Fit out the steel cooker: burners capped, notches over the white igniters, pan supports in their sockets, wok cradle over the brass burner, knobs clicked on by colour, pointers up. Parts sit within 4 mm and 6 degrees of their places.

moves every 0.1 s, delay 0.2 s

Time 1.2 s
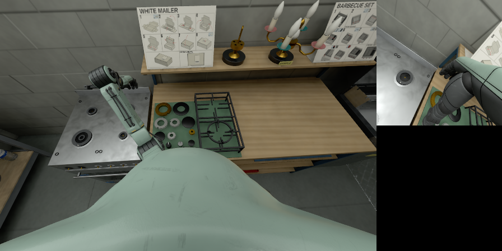C560 R414643378500600500496500600115t519487648i527625649m505626650r484626645e460640294 E498560

hold
B499500502
B496500506
B492500513
B488500520
R499499498 B484500527
R499499498 B480499533
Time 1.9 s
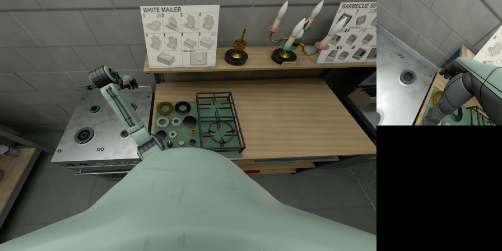C560 R414643378500600500496500600115t519487648i527625649m505626650r484626645e460640294 E498560

B477499538
B474499542
R500499499 B471499547
B468498552
B465498557
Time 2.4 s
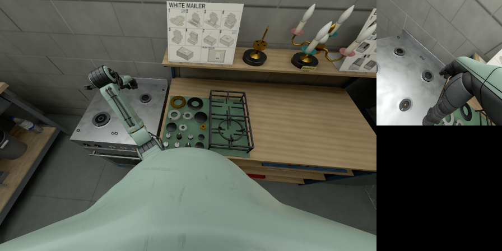C560 R414643378500600500496500600115t519487648i527625649m505626650r484626645e460640294 E498560

R499500498 B463498559
B461498561
B460498565
B459497567
B458497568
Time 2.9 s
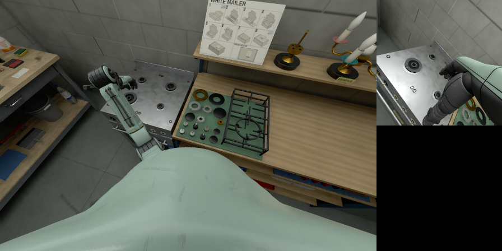C560 R413643378500600500497500600115t519487648i527625649m505626650r484626645e460640294 E498560

B458497567
B459497567
R501499500 B459497567
B459497564
B460497562
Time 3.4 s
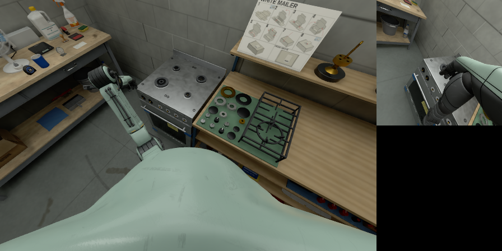C560 R413643378500600500497500600115t519487648i527625649m505626650r484626645e460640294 E498560

B462498560
B465498557
B467498554
B469498550
R501500501 B472498544
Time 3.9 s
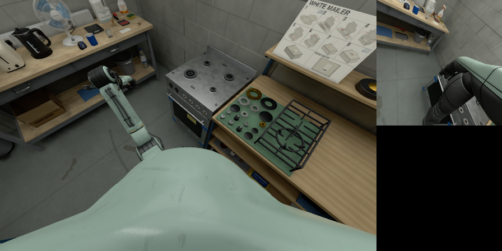C560 R413643378500600500496500600115t519487648i527625649m505626650r484626645e460640294 E498560

B476498539
R501500501 B479499534
B482499528
R502501502 B486499523
B490499518
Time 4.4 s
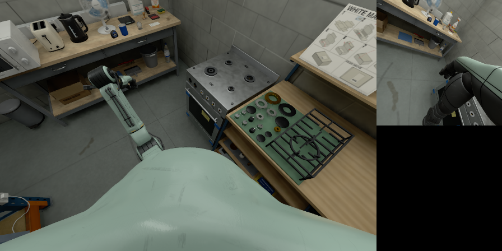C560 R413643378500600500497500600115t519487648i527625649m505626650r484626645e460640294 E498560

R501500501 B493499512
hold
hold
hold
hold
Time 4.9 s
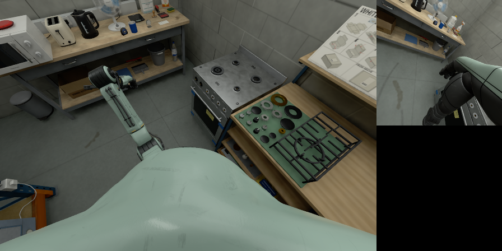C560 R414643378500600500496500600115t519487648i527625649m505626650r484626645e460640294 E498560

R500500500
hold
hold
hold
hold
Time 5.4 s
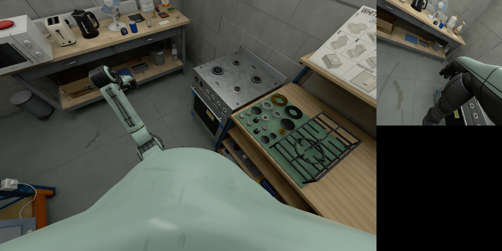C560 R414643378500600500496500600115t519487648i527625649m505626650r484626645e460640295 E498560

B500500497
B500500487
B500500472
R502500501 B500500459
B500500450
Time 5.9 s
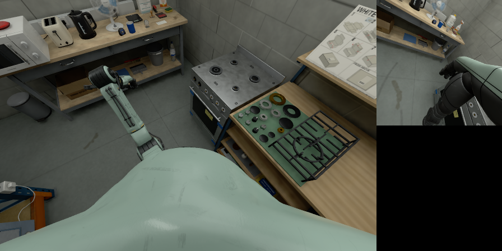C560 R414643378500600500497500600115t519487648i527625649m505626650r484626645e460640295 E498560

R502500501 B500500445
B500500445
B499500448
B499500455
B500500465
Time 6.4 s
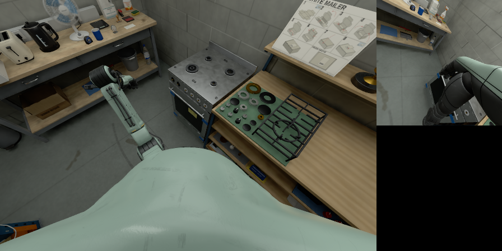C560 R414643378500600500496500600115t519487648i527625649m505626650r484626645e460640294 E498560

B500500479
R499500500 B499500495
R498500499 B499500510
B500500524
R498500498 B500500537
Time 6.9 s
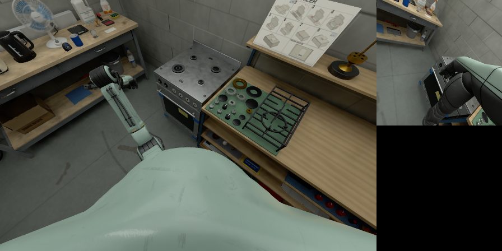C560 R414643378500600500496500600115t519487648i527625649m505626650r484626645e461640295 E498560

R498500499 B500500548
B500500554
B500500556
B500500553
B500500547
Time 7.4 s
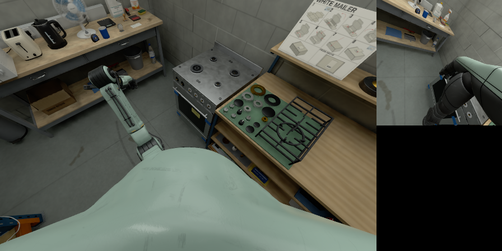C560 R413643378500600500496500600115t519487648i527625649m505626650r484626645e460640294 E498560

B501500538
B501500525
R501500501 B500500511
R502500501
hold
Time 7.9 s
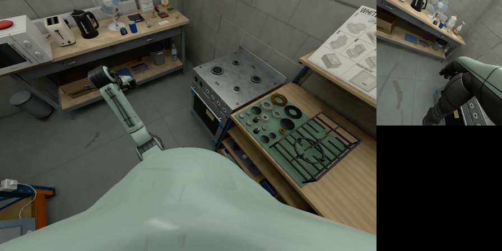C560 R414643378500600500497500600115t519487648i527625649m505626650r484626645e460640294 E498560

hold
hold
hold
hold
hold
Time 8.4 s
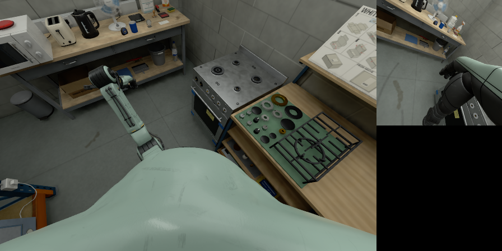C560 R414643378500600500496500600115t519487648i527625649m505626650r484626645e460640294 E498560

hold
R500503500e500504500
R500510500e500511500
R500518500e500518500
R500524500e501522499
R500527500e502523498
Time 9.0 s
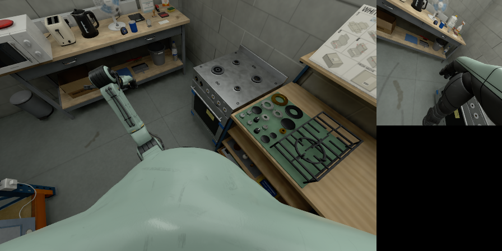C560 R414643378500600500496500600115t519487648i527625649m505626650r484626645e460640294 E498560

R500523500e501521499
R500520500e500520500
R500520500e500520500
R501520500e500520500
R501519500e500520500
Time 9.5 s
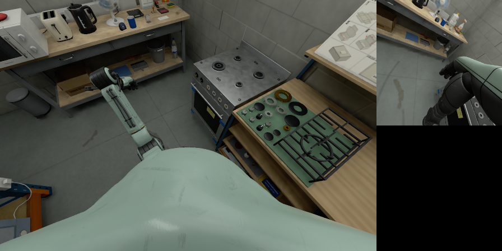C560 R414645378500600500496500600115t519487648i527625649m505626650r484626645e460641294 E498560

R500519500e500520500
R500515500e498518502
R500507499e498512502
R500501500
hold
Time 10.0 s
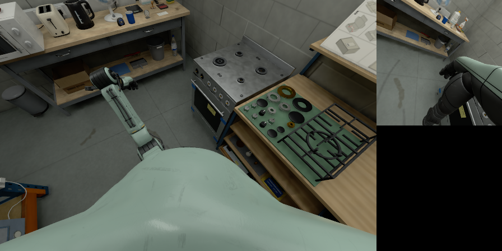C560 R414644378500600500496500600115t519487648i527625649m505626650r484626645e460640294 E498560

hold
hold
hold
E488497
E461489
E428480
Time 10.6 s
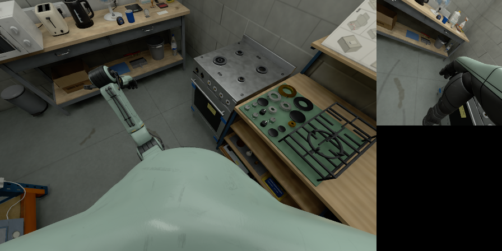C560 R413643378500600500496500600115t519487648i527625649m505626650r484626645e460640294 E498560

E401472
E391470
E401472
E430481
hold
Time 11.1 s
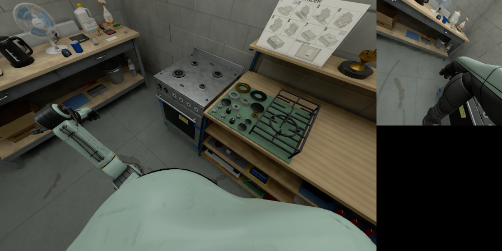C553 R359646326500600500455500589115t519487648i527625649m505626650r484626645e436642270 E474553

hold
hold
hold
hold
hold
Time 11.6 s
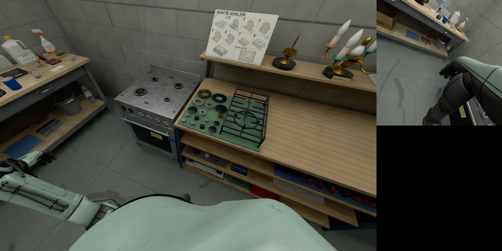C550 R343647298500600500439500579115t519487648i527625649m505626650r484626645e430643256 E463550

hold
B502500500
B506500500
B512500500
B518500500
B524500501
B530500501
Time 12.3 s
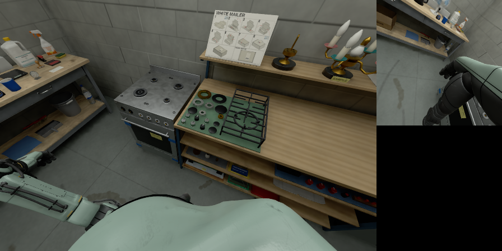C550 R343647298500600500439500579115t519487648i527625649m505626650r484626645e428643258 E463550

B535500501
B540500501
B544500501
B549500501
B552500500
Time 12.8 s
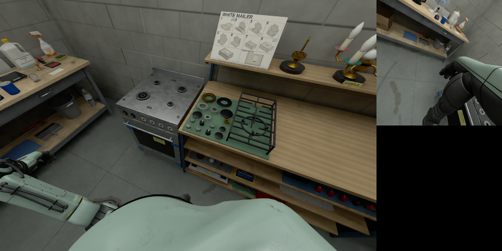C550 R343647298500600500439500579115t519487648i527625649m505626650r484626645e428643259 E463550

B556500500
B559500499
B561500499
B563500499
B564500500
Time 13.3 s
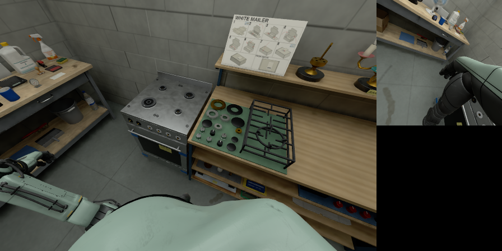C550 R343647298500600500439500579115t519487648i527625649m505626650r484626645e427643259 E463550

B565500500
B565500499
B565500499
B563500499
B562500499
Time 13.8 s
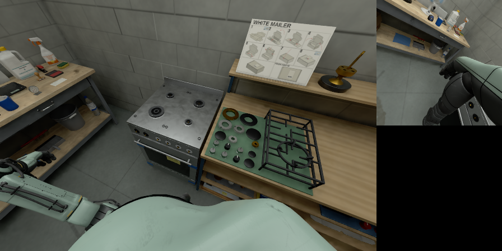C550 R344647298500600500439500579115t519487648i527625649m505626650r484626645e427643259 E463550

B560500499
B557500500
B553500500
B550500500
B546500500
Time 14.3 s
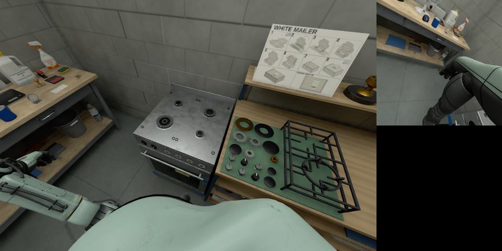C550 R344647298500600500439500579115t519487648i527625649m505626650r484626645e428643258 E463550

B542500499
B537500499
B532500500
B526500500
B520500500
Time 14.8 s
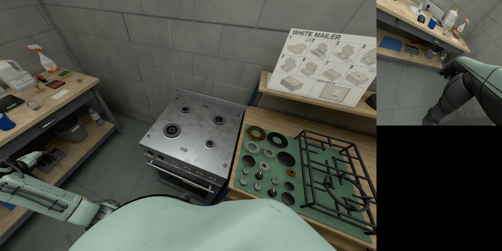C550 R344647298500600500439500579115t519487648i527625649m505626650r484626645e429643257 E463550

B514500500
B508500500
hold
hold
hold
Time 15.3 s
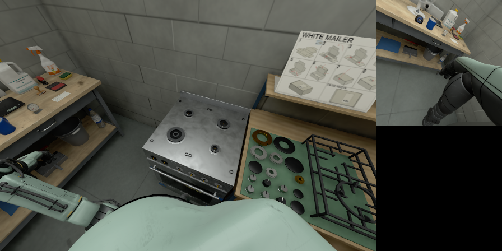C550 R344647298500600500439500579115t519487648i527625649m505626650r484626645e430643256 E463550

B500500498
B500500493
B500500486
B500500479
R501499501 B500500473
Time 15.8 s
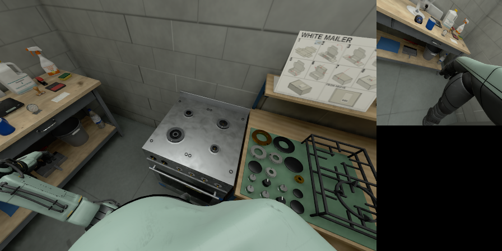C550 R344647298500600500439500579115t519487648i527625649m505626650r484626645e430643257 E463550

B500500467
B499500461
B499500456
R501500501 B499500451
B499500447
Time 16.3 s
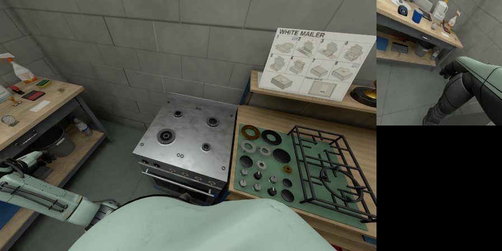C550 R344647298500600500439500579115t519487648i527625649m505626650r484626645e430643258 E463550

B499500443
B499500440
B499500437
B499500434
B499500432
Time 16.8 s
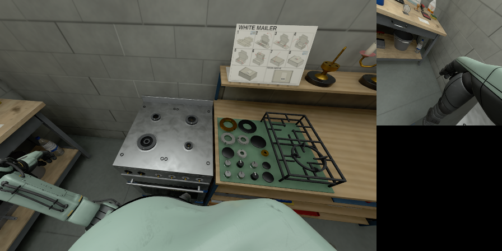C550 R344647298500600500439500579115t519487648i527625649m505626650r484626645e431643259 E463550

B499500432
B499500432
B499500432
B499500433
B499500435
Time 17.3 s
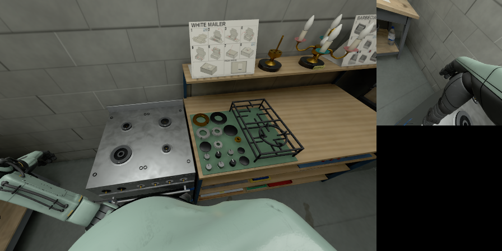C550 R344647298500600500439500579115t519487648i527625649m505626650r484626645e431643259 E463550

B499500437
B499500439
B499500442
B499500446
B499500451
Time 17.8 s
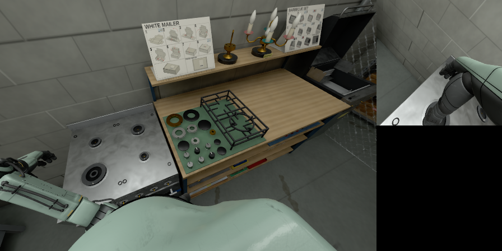C550 R344647298500600500439500579115t519487648i527625649m505626650r484626645e431643258 E463550

B499500456
B500500462
R500500499 B500500467
B500500473
B499500479
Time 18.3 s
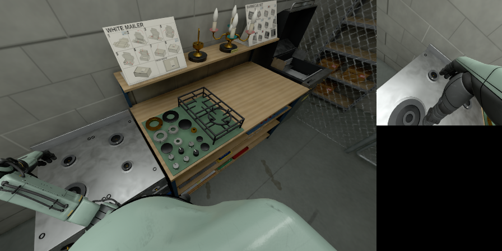C550 R344647298500600500439500579115t519487648i527625649m505626650r484626645e430643258 E463550

B499500486
R499499498 B500500492
hold
hold
hold
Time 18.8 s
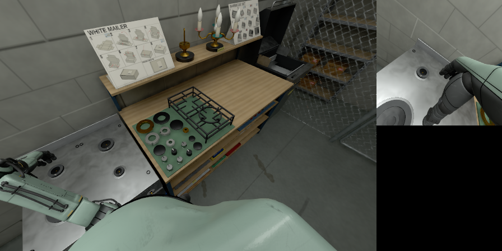C550 R343647298500600500439500579115t519487648i527625649m505626650r484626645e429643257 E463550

R501500500
hold
hold
hold
E507500
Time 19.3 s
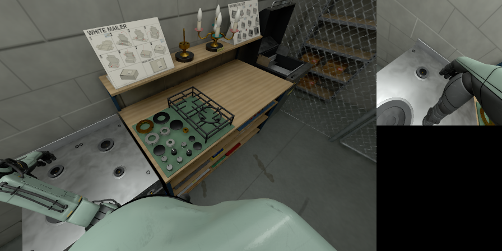C550 R344647298500600500439500579115t519487648i527625649m505626650r484626645e430643256 E463550

E529500
E561500
E592500
E608500
E606500
E584500
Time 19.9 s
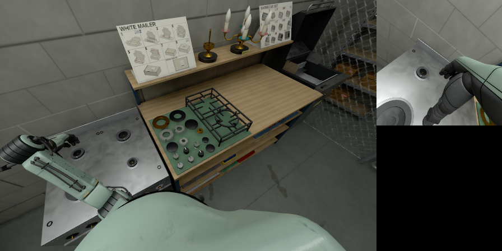C550 R368647337500600500463500593115t519487648i527625649m505626650r484626645e440643274 E479550

hold
hold
hold
hold
hold
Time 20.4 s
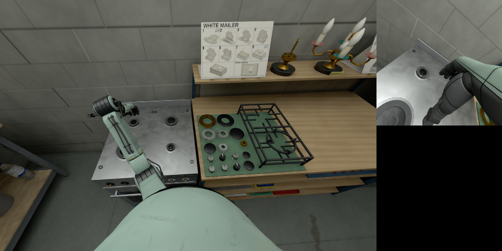C550 R415647376500600500497500600115t519487648i527625649m505626650r484626645e460643292 E499550

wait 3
Ri501500500r500496501
Ri502500500m501500500r499473498
Ri503500500m502500500r501433476
Rm503500500r503432446
Rr503459441
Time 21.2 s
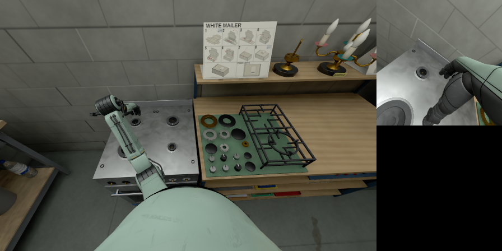C550 R415647376500600500498500600115t519487648i529625649m506626650r483589641e461643292 E499550

Rr502490461
hold
hold
R515502501500503500500t500502501i500495501m500498500
R532505502500506500500t500505501i500494501m500495500
